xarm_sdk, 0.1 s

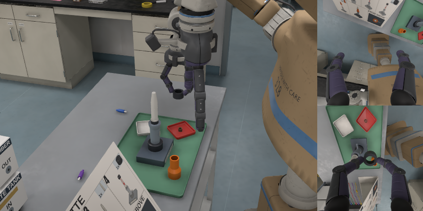R 346 -262 255, 1 0 -100, -90 45 0, 30, tips 0 -23 146, 0 23 146. L 369 176 481, 0 0 -100, 0 -100 0, 126, tips 0 75 146, 0 -74 147. Base. Camera 471 767 848, -5 -85 -53, -100 7 -2
right.set_servo_cartesian([345.9, -262.1, 255.2, -179.8, 0.3, -116.5])
right.set_gripper_position(200)
right.move_thumb(0.0, -23.1, 145.8)
right.move_index(0.0, 23.1, 146.0)
left.set_servo_cartesian([369.2, 176.5, 481.3, -179.9, 0.2, 0.0])
left.set_gripper_position(850)
left.move_thumb(0.0, 74.6, 146.0)
left.move_index(0.0, -74.1, 146.5)
base.move(0.0, 0.0, 0.0)

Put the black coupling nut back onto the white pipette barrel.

right.set_servo_cartesian([362.3, -259.4, 289.7, -179.9, 0.4, -91.5])
right.set_gripper_position(99)
right.move_thumb(0.0, -11.7, 141.8)
right.move_index(0.0, 7.3, 141.2)
left.set_servo_cartesian([369.4, 176.3, 481.3, -180.0, 0.1, 0.0])
